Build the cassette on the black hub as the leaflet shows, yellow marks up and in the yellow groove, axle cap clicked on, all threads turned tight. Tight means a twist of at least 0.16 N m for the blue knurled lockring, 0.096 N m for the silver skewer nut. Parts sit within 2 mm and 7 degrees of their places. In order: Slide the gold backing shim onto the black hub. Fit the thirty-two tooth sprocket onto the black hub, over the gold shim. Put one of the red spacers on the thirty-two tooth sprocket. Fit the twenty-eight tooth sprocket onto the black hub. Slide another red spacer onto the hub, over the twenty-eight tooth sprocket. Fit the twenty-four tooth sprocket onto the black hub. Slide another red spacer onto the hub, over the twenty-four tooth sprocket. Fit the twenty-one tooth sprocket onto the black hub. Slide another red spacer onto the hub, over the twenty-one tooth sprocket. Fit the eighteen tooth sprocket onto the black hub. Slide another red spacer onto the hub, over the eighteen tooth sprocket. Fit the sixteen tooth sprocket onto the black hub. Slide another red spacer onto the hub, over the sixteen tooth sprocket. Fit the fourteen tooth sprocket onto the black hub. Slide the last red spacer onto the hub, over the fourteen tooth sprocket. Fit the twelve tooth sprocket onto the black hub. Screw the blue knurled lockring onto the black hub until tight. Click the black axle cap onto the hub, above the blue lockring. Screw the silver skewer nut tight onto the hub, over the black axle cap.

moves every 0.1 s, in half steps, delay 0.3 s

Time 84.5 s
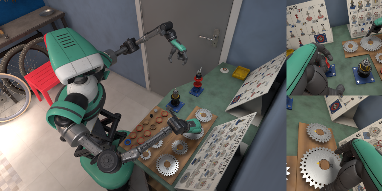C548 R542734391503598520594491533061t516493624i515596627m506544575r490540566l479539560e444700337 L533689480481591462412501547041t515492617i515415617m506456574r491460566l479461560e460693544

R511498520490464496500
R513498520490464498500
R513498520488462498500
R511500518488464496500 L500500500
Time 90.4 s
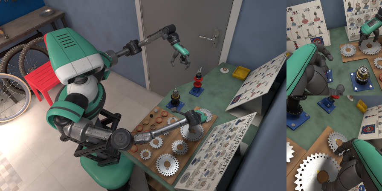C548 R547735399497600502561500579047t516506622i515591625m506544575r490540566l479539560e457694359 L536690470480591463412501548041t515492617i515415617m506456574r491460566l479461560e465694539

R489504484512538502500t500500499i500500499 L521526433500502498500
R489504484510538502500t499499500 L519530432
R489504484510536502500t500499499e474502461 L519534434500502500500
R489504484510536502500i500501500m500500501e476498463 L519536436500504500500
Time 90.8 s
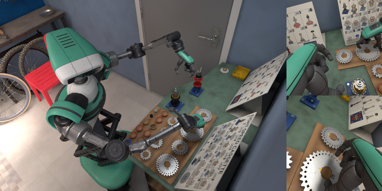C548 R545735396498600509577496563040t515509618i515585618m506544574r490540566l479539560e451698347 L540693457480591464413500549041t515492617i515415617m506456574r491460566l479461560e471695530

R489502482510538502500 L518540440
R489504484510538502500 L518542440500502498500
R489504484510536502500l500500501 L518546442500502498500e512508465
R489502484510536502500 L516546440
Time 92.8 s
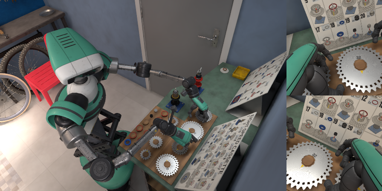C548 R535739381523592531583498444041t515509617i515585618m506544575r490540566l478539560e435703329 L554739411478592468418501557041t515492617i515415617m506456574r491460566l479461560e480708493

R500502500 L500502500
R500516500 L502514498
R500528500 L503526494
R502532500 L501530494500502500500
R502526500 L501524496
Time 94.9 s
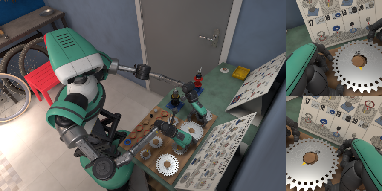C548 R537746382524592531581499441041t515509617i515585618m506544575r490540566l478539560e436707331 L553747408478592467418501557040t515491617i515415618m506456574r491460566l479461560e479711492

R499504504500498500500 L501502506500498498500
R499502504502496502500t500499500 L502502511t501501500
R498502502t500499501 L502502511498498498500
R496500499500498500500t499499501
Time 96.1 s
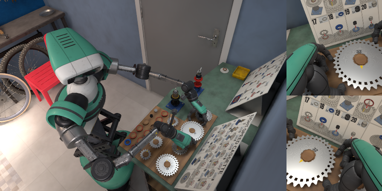C548 R535746381523592532582500442042t518508617i515585618m506544575r490540566l478539560e435705330 L554747411480592466417502556041t518492618i515415618m506456574r491460566l479461560e479712494

Rt496500500 L502502500t495501499
R502502500498504500500 L507504497500506500500
R504502501498508500500 L509504493500510500500
R504504503498508498500 L509502493500510498500t496500500
R506504503 L505502493500508498500t496498500
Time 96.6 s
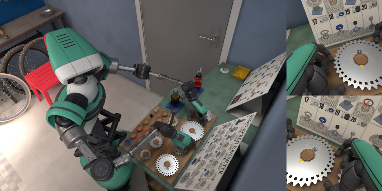C548 R535746381523592532582500442042t515508617i515585618m506544575r490540566l478539560e435705330 L554747411479592466417502556042t516492617i515415618m506456574r491460566l479461560e479711494

R505506505500502500500t500501500 L501504492
R507506505 L499504492
R507506505t502501500 Lt499497500
Rt503501501 Lt500496499
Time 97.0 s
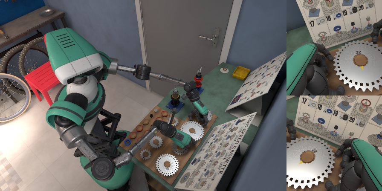C548 R535746381525592530579499439042t512507617i515585618m506544575r490540566l478539560e436706331 L555746409477592468421502561044t514494617i515415618m506456574r491460566l479461560e479710490

Rt504501501 Lt501496499
Lt501496499
Rt504501500 Lt501498500
Rt504501500 Lt501498500
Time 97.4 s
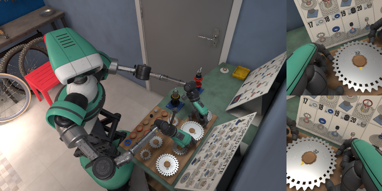C548 R536746382524592531579499439041t511508616i515585618m506544575r490540566l478539560e436706332 L555746409477592468421501561043t512494617i515415618m506456574r491460566l479461560e480710489

Lt501499500
R503504505500504500500 L499502496500494500500t501499500i500500499
R505502505502508502500t503500500 L495502491500490500500e500500512
R505502505 L495502493500492500500t501500501
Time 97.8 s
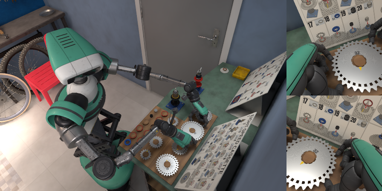C548 R536746382524592530579499439041t515509617i515585618m506544575r490540566l478539560e436706332 L555747409477592468421502561040t514490616i515415618m506456574r491460566l479461560e480710489

R503502505500504500500t501499500 Lt501501501
Rt499499500 Lt501502501
Rt498499500
R500500500t498500500 Lt501503500
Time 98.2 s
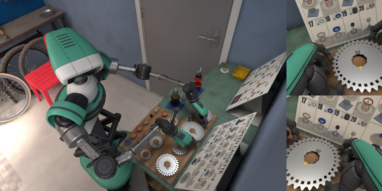C548 R537746383524592530577501436040t518509617i515585618m506544575r490540566l478539560e438706333 L554747408479592468418501557039t515489617i515415617m506456574r491460566l479461560e480710491

R500500500500498500500t498500500
R496500501500492498500t498500500 L499502504500504502500t501504500
R492502501498488498500t498500500 L498502510500508502500t501504501
R490502496498490500500 L498502510
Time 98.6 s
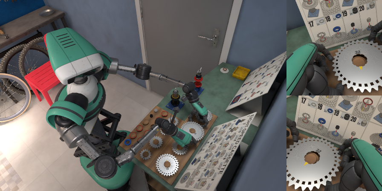C548 R537746383525592530576500436041t517509617i515586618m506544575r490540566l478539560e438706333 L554747408479592468418501557039t515489617i515415617m506456574r491460566l479461560e480709491

R492502497t497499500
R495502495t497498500 Lt498503500
R497502495t497498500 L502502502
R495502493t497498500 L503502505t497503500
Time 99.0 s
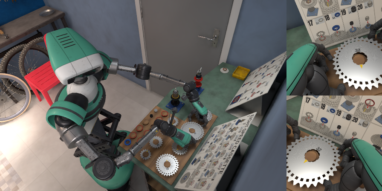C548 R536746383523592531580499441040t516510617i515585618m506544575r490540566l478539560e436706331 L554747409477592468420500560041t517491617i515415617m506456574r491460566l479461560e480709491

R493502491t496498500 L505502507t496502500
L505502507
Lt495501500
L502502502
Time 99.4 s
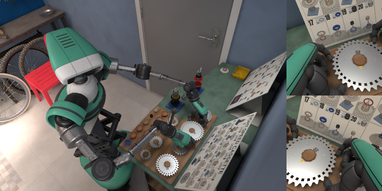C548 R535746382523592531581500441041t516508617i515585618m506544575r490540566l478539560e435706331 L554747410477592468420500560042t518492617i515415617m506456574r491460566l479461560e480709491

Lt495501499
hold
R502504500500504498500 L502502498500504498500t495500499
R504504501498508498500 L505502495500506498500
R506504503 L505502493500506500500
R508506503498504500500t499500501 L503504492500504500500t497498500
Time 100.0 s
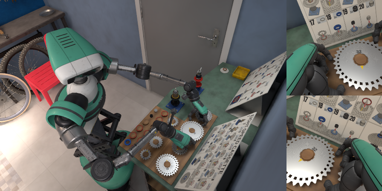C548 R534746381523592531581500441042t515508617i515585618m506544575r490540566l478539560e435706330 L555747410477592468420500560042t515493617i515415617m506456574r491460566l479461560e480709491

R507506505t500501501 L501504492
R509508506500502500500 L499504492t499497500
Rt503501500
Rt504501500 Lt501497500
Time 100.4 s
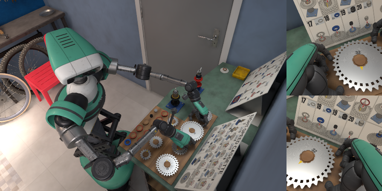C548 R535746382525592530578499438043t512507617i515585618m506544575r490540566l478539560e436706331 L555747409476592469422500563043t513494617i515415617m506456574r491460566l479461560e480708488

R506508503t505501500 Lt502498500
Lt502498500
R504506503t504501500 Lt502499500
Lt502499500
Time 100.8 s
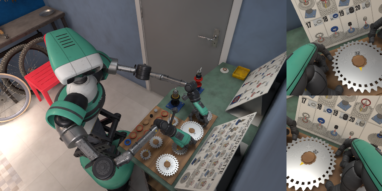C548 R535746382525592530578500437042t512508617i515585618m506544575r490540566l478539560e436706332 L555746408476592470422500563041t512492617i515415617m506456574r491460566l479461560e480708488

Rt504501500 Li500500501
R505504505500504500500t503500500 L499504496500494500500
R505504505502508500500 L495502493500488500500t502500501i501501501
R505502505
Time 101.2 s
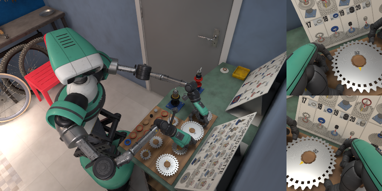C548 R536746382525592530578499437041t515509617i515585618m506544575r490540566l478539560e436706332 L555747408476592470422500563040t514491617i515414617m506456574r491460566l479461560e480708488

R502502502500504500500t500499500
Lt501501500
Rt499499500
R500500500500498500500t498499501
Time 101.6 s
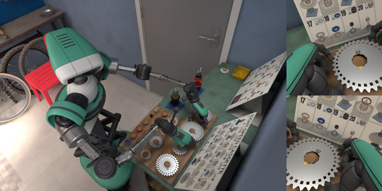C548 R536746383525592530576500435040t517509617i515585618m506544575r490540566l478539560e437707333 L554747408477592469419500559039t515490617i515415618m506456574r491460566l479461560e480709489

R498500502500494500500 L499502504498502500500i499500499
R493502503498490498500t497499501 L502500511498504500500t500501500
R492502501498492498500 L502500511500504500500t499502500
R492502497t496498500
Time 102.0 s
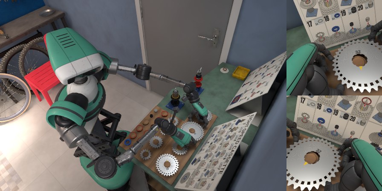C548 R536746383525592530576500435040t517509617i515586618m506544575r490540566l478539560e437707333 L554747408477592469419500559040t516491617i516415618m506456574r491460566l479461560e480709489

R495504495500498500500t495497499 L500500502t498502500
R495504495 L502500502
R493502493t495497499 L503500505
R493502491t495497500 L505500507
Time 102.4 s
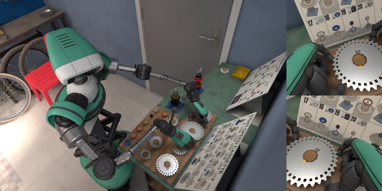C548 R535746383525592530579499438040t517510617i515586618m506544575r490540566l478539560e436707332 L555747409476592469421500561040t516491617i515415618m506456574r491460566l479461560e480709490

Lt498501500
hold
Rt496498500
Lt498500500
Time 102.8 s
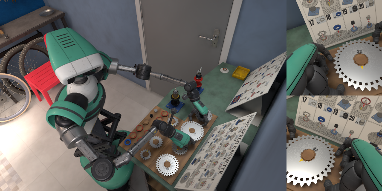C548 R534746382525592531579499439041t515508616i515586618m506544575r490540566l478539560e435707331 L555747410476592469421500561041t516492617i515415618m506456574r491460566l479461560e480709490

R498504498498500500500
R500504498498504500500t496499500 L503502494500504498500
R502504498500508500500 L506504489498508498500
R506504501500508500500 L504504487498508498500t498499500
R506506501500506500500e509496508 L502506488
R508506503 L500506490
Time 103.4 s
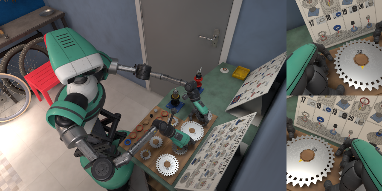C548 R534746382525592530578499437042t514508617i515585618m506544575r490540566l478539560e435707331 L556747410476592469422501562042t515493617i515415618m506456574r491460566l479461560e480708489

R509506506t500500501 L498506489
Rt502501501
Lt501499500
R504508503498502500500t505502500 Lt502499500
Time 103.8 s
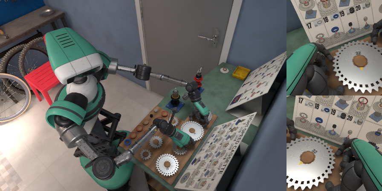C548 R535746382526592530575500434043t510507616i515585618m506544575r490540566l478539560e436706332 L555746408476592470423501564042t513493617i515415618m506456574r491460566l479461560e480707486

hold
Rt505501500 Lt502499500
Lt502499500
Rt504500500 L499506494
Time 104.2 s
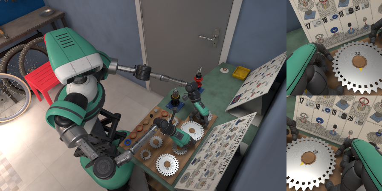C548 R535746382526592529575500434041t512508617i515585618m506544575r490540566l478539560e437706332 L555746408476592470423501564042t513493617i515415618m506456574r491460566l479461560e480707486

R504504501502504500500 L497506493500498502500
R506504503502508502500 L497504491502496502500i501500501
R506502503502506502500t502500501 Lt502500500
Rt499500500
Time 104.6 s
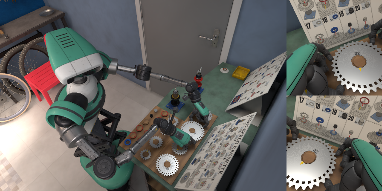C548 R535746383526592529575500434041t515509617i515585618m506544575r490540566l478539560e437706332 L555747408476592470423501564042t514492617i514415617m506456574r491460566l479461560e480707486

Rt498500500
Lt499500500
hold
R500502502i500501501 L498502500i500499499
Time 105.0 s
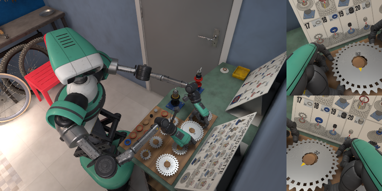C548 R536746383526592529573501432041t517509617i515585617m506544575r490540566l478539560e438706334 L555747407476592470422500563041t516492617i515415618m506456574r491460566l479461560e480707486

R497502504498492498500 L495502503496504497500
R495502507498488498500t499499500 L493502507495506495500
R497502508500490498500 L493502505494506497500t499501501
R499502506502496498500i500499500 L496502501496502501500i500500501
R503500505504498499500 L496502497497500506500
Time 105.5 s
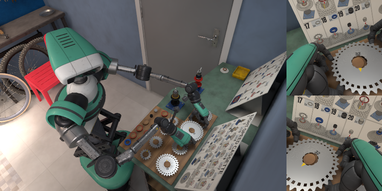C548 R536746383526592529574500433041t516509617i515586618m506544575r490540566l478539560e438706333 L555747407476592470423501564040t515491617i515415617m506456574r491460566l479461560e480708487

R503498505506500499500 L495500495499500506500t499505501
R505496505506500501500 L495498493501500506500
R503492505504500503500 L497494495t500505500
hold
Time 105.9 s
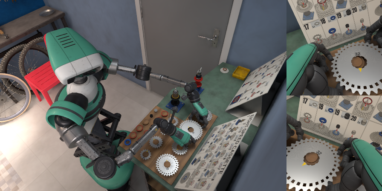C548 R536746384526592531577500436040t515510617i515586618m506544575r490540566l478539560e437707333 L554746407476591468424503565038t515488617i515414618m506456574r491460566l479461560e480709488

R502496500502500500500 L500496500500500500500t501500500
R500500500 Lt501498500
Lt500498500
L498500500
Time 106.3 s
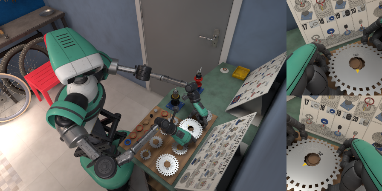C548 R537745385525591534577503436041t515508617i515585618m506544575r490540566l478539560e437707333 L553746406473591468424500565043t515494617i515414618m506456574r491460566l479461560e480708487

hold
R500494500 L500496500
R500486500 L500488500
R500474500500498500500 L498474500
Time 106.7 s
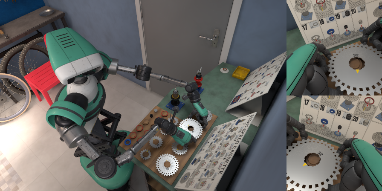C548 R537745385525590535577503436042t515508617i515585618m506544575r490540566l478539560e437707333 L553746406472591468424500565041t515492617i515414618m506456574r491460566l479461560e480708486

R500462500498496500500 L498462502500496500500
R502444498498494500500 L497444504500494500500
R504424499500492500500e507466493 L497424506500492500500
R504408499500490500500e509458493 L495408507500490498500
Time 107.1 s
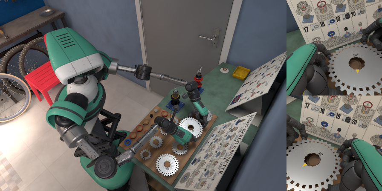C548 R537743385524590535577504437042t515508617i515585618m506544575r490540566l478539560e437706333 L553743406472591468424500565041t515492617i515414618m506456574r491460566l479461560e480707487

R504400501498488498500e511458498 L492400509500488498500e510462526
R500400514498486498500e513460504 L488400520500486500500
R494406534500486500500 L481406541500486500500
R486424557500484500500 L473426566500486500500
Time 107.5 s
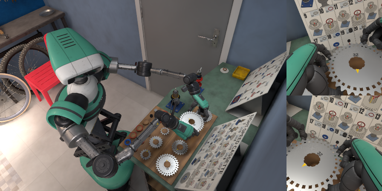C548 R537726385523591536581503442042t515508617i515585618m506544575r490540566l478539560e439700332 L552726407476591466420501560041t515492617i515414618m506456574r491460566l479461560e482703491

R481448578500484500500 L467448586500484500500
R477472591500484500500 L463472597500484502500
R474488597500486500500 L462488603500488502500
R473498599500486500500e526492537 L462498605500490502500e457508598
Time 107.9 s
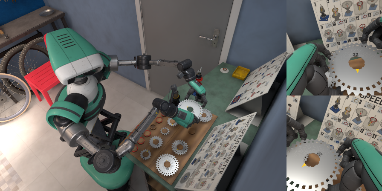C548 R536710391520591537586502450042t515508617i515585618m506544575r490540566l478539560e442692334 L549710414480591464415501552041t515492617i515414618m506456574r491460566l479461560e482698501

R472500597500488500500 L462502605500490502500
R472498595500488500500 L463502601500488502500
R473500591500488500500 L464504595502490502500
R479508576500488500500 L468508580502490500500
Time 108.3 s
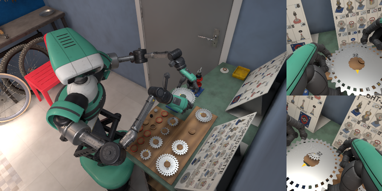C548 R531706413515591539592502460042t515508617i515585618m506544575r490540566l478539560e448691341 L541707438484591461409501542041t515492617i515414618m506456574r491460566l479461560e475700521

R486520557502490500500 L476518561500492502500
R492532535502492500500 L483534540500494502500
R497542520500494500500e500516502 L490544523502494502500
R499546508500494500500e497516495 L494546509502494500500
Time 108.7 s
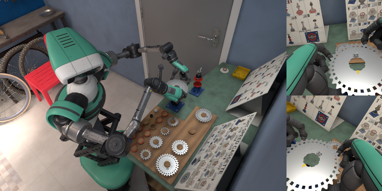C548 R526707431512591540595502468042t515508617i515585618m506544575r490540566l478539560e453691350 L534708456487591460406502534041t515492617i515414618m506456574r491460566l479461560e464700538

R500542502500494500500 L497540504500496500500
R500528498 L498528502500498500500
L498514500500498500500
L498504500
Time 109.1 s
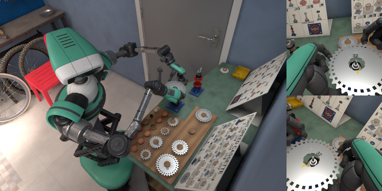C548 R525716435510591541596502472042t515508617i515585618m506544575r490540566l478539560e454694351 L532716460488591460404501530041t515492617i515414618m506456574r491460566l479461560e458701544

hold
R500500500
R502502500501502496500 L502500498499502496500
R502506500500504490500 L505504497498504489500
R502508498498506486500 L507506495498506486500
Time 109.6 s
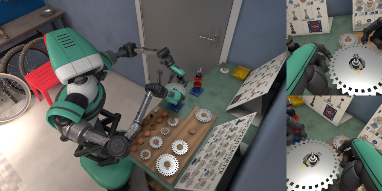C548 R525718434510591541596502473042t515508617i515585618m506544575r490540566l478539560e453696351 L532719460489591460404501529041t515492617i515414618m506456574r491460566l479461560e457702545

R502508498496506485500 L507506495498506486500
R502508500498504488500 L505506497498504488500
hold
hold
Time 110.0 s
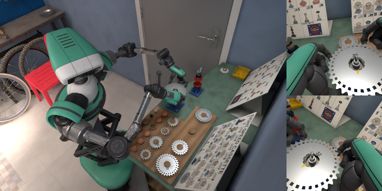C548 R526719434516590540596496471042t515508617i515585618m506544575r490540566l478539560e453697350 L533720460493591459405507531041t515492617i515414618m506456574r491460566l479461560e456703545

hold
hold
R498500498498500502500 L500502498498502502500
R498504498498502502500 L500506498
